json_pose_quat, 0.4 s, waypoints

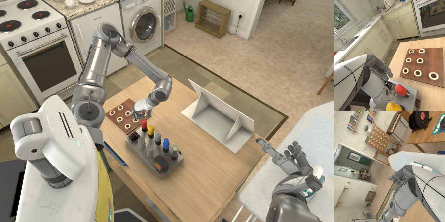R 616 -39 604, 5 99 -10, 89 -9 -44, 104, tips 9 -10 133, 25 112 135, 7 113 135, -11 113 131. L 301 475 185, 4 4 -100, 98 -18 3, 36, tips 14 -25 135, 25 -77 136, 7 -77 135, -11 -43 71. Camera 250 -283 1116, 15 63 -76, 98 -22 1
{"right": {"position": [0.616, -0.039, 0.604], "rotation": [0.558, -0.641, -0.376, -0.369], "gripper": 0.104, "thumb": [0.009, -0.010, 0.133], "index": [0.025, 0.112, 0.135], "middle": [0.007, 0.113, 0.135], "ring": [-0.011, 0.113, 0.131]}, "left": {"position": [0.301, 0.475, 0.185], "rotation": [0.003, -0.768, -0.640, -0.027], "gripper": 0.036, "thumb": [0.014, -0.025, 0.135], "index": [0.025, -0.077, 0.136], "middle": [0.007, -0.077, 0.135], "ring": [-0.011, -0.043, 0.071]}}

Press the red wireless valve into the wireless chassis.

{"left": {"position": [0.281, 0.456, 0.236], "rotation": [0.014, -0.760, -0.632, -0.154], "gripper": 0.057, "thumb": [0.012, -0.013, 0.135], "index": [0.025, -0.089, 0.136], "middle": [0.007, -0.089, 0.135]}}
